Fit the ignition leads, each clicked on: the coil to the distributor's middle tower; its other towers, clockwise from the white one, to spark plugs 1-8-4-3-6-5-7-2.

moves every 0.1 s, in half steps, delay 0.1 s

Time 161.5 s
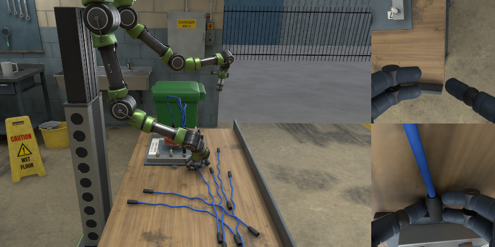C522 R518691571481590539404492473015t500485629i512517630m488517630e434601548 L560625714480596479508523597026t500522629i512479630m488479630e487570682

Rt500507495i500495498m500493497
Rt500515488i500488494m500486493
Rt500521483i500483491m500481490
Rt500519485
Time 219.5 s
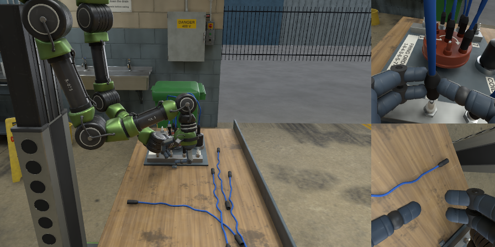C522 R491636490450587505419452534027t500478630i512521630m488521631e422600476 L485660588491540591600500510009t500512627i512486631m488486631e407602579

hold
hold
L497502499498500504500
L498506501495500508500
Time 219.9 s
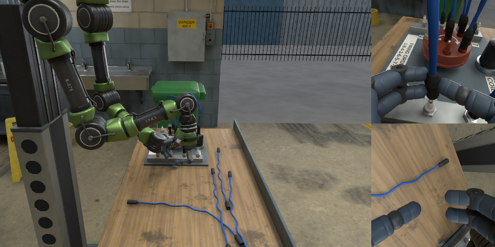C522 R491636490450587505419452534027t500478630i512521630m488521631e423600476 L485660588491540591600500510009t500513628i512486631m488486631e407602579

L500510500494500509500
L501510502494500509500
L500514500495500508500t500484492m500521482
L498516501497500507500
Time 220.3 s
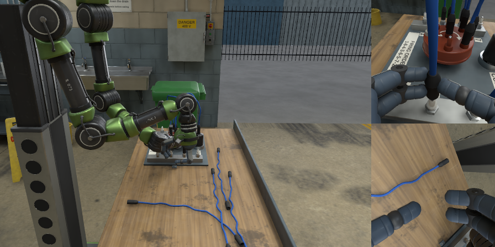C522 R491636490450587505419452534027t500478630i512521630m488521631e422600476 L485662588489542590599505510009t500513628i512487631m488486631e407602579

L498518501498500504500
L498520501
L498522501
L497522499
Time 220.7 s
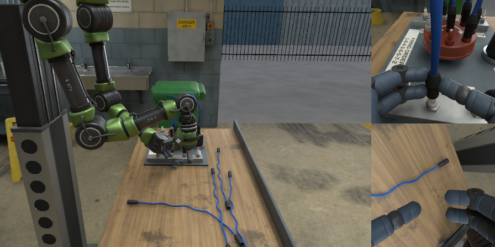C522 R491636490450587505419452534027t500478630i512521630m488521631e422600476 L485665588488543589599508510010t500513629i512487630m488486631e408602578

L497524499
L497528499
L497534502
L498538504
